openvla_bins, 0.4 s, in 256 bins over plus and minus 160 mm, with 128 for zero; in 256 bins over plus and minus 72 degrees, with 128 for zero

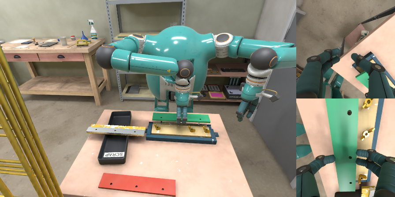R 146 89 726, 5 85 52, -12 53 -84, 45, tips 0 -32 130, 12 30 131, -12 30 131. L 382 69 646, 4 84 54, -79 36 -50, 27, tips 0 23 145, 12 -22 147, -12 -22 147. Base. Camera 525, -4 -84 -53

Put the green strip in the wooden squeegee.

129 132 138 128 128 128 61 128 128 128 128 128 128 128 128 128 128 128 128 128 128 128 56 128 128 128 128 128 128 128 128 128 128 128 128
